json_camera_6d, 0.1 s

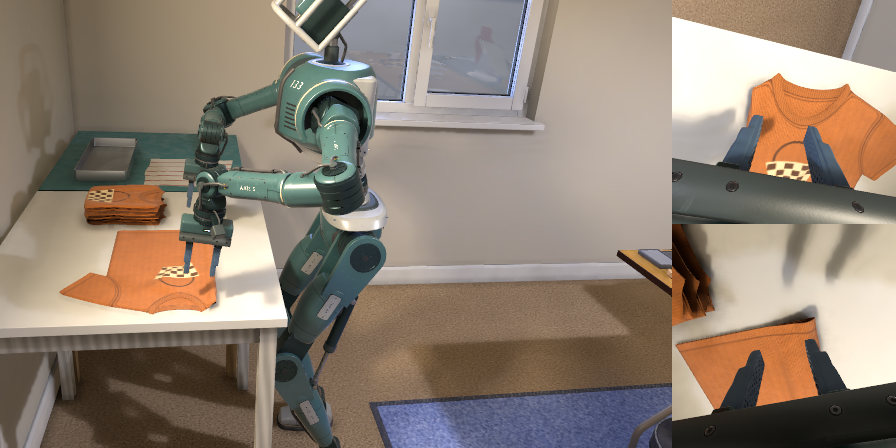R -383 -56 1747, -23 91 35, 95 14 26, 46. L -306 100 1397, -23 90 36, -96 -14 -25, 46. Base. Camera 1526, 8 -92 -39
{"right": {"position": [-0.383, -0.056, 1.747], "rotation": [-0.186, -0.397, 0.899, 0.955, 0.143, 0.261], "gripper": 0.046}, "left": {"position": [-0.306, 0.100, 1.397], "rotation": [0.178, 0.407, -0.896, -0.957, -0.139, -0.254], "gripper": 0.046}, "base": [0.000, 0.000, 0.000]}

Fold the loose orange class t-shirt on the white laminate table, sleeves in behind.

{"right": {"position": [-0.401, -0.054, 1.743], "rotation": [-0.186, -0.398, 0.898, 0.962, 0.110, 0.248], "gripper": 0.046}, "left": {"position": [-0.323, 0.101, 1.393], "rotation": [0.179, 0.409, -0.895, -0.965, -0.107, -0.241], "gripper": 0.046}, "base": [0.000, 0.000, 0.000]}
